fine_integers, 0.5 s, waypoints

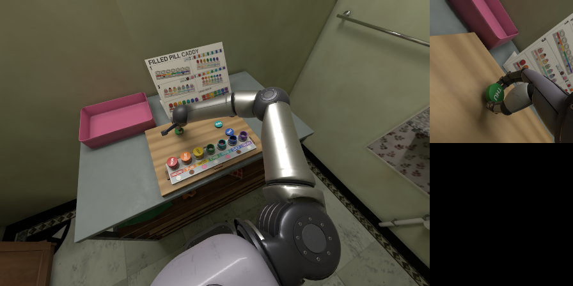R 599 -75 54, 0 0 -100, 100 8 0, 38, tips 13 13 104, 20 64 105, 5 63 105, -8 34 54. Base. Head -26 55. Camera 117 -33 590, 51 -25 -82, -44 -90 0
59886,-7451,5384,-21336,-23047,27,3766,1293,1330,10442,1998,6379,10517,516,6334,10530,-826,3362,5391,0,0,0,-4555,9601

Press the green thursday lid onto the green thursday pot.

49878,-12880,11101,-21908,-22508,-51,2204,1380,2735,10251,1918,5775,10417,524,5532,10348,-825,3361,5042,-9,-9,0,-4549,9594
